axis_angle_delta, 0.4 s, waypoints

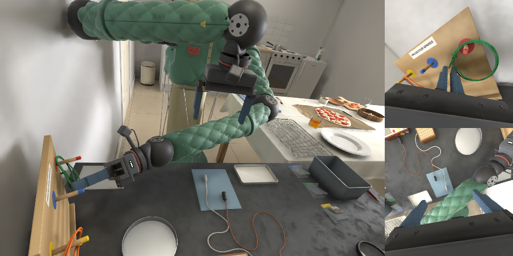R 882 -37 309, 0 0 -100, 0 -100 0, 110. L 1000 -346 164, 61 -79 -4, -59 -41 -70, 8. Camera 1308 -177 534, -84 15 -53, 8 98 16

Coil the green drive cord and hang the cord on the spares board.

right position: 0.0 0.0 0.0; rotation: -0.73 -0.68 -0.07 0.1
left position: -0.3 0.5 0.0; rotation: 0.16 0.43 0.89 0.4; gripper: 0.9
